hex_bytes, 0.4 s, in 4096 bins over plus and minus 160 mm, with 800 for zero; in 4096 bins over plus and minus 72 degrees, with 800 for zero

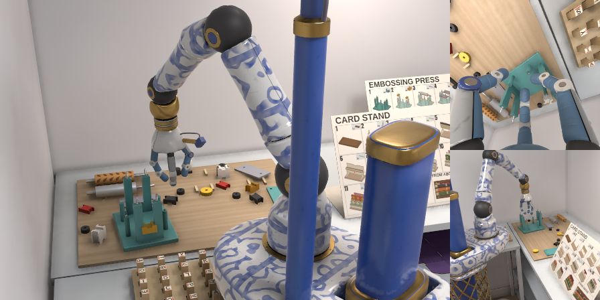R -148 749 1427, 4 100 5, -75 6 -65, 36, tips 0 -40 147, 17 9 146, -17 9 146. Base. Camera 935, 0 43 91, 100 1 0

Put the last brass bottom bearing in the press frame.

7C563C82B800831B33BFA800800800800800800800800800800800800
